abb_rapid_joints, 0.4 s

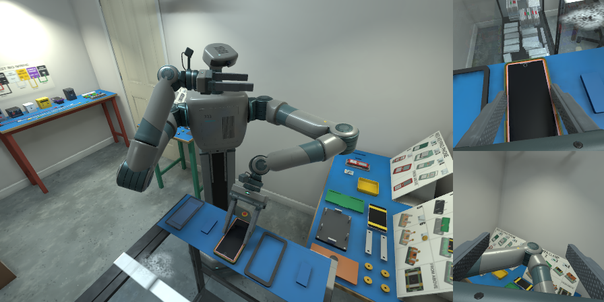R joints 84 14 -22 135 -98 72 36, 372 69 481, 12 99 -7, 99 -12 4, 128. L joints 93 30 -100 120 -133 56 65, 634 -23 29, 54 -45 -71, -65 -76 -1, 73. Torso joints 747. Base. Camera 1091 -116 688, -83 12 -55, 16 99 -2
T_ROB_R: MoveAbsJ [83.7,14.2,-21.8,134.8,-98.5,72.2,35.9], vmax, fine, tool0;
T_ROB_R: g_MoveTo 128.0;
T_ROB_L: MoveAbsJ [93.0,30.0,-100.5,120.0,-133.0,56.0,64.8], vmax, fine, tool0;
T_ROB_L: g_MoveTo 73.3;
Set_torso [747.5];
Set_base [0.0,0.0,0.0];

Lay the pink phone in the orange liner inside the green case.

T_ROB_L: MoveAbsJ [92.8,30.4,-100.4,119.9,-133.1,55.6,64.6], vmax, fine, tool0;
T_ROB_L: g_MoveTo 68.0;
Set_base [-0.1,0.0,0.0];
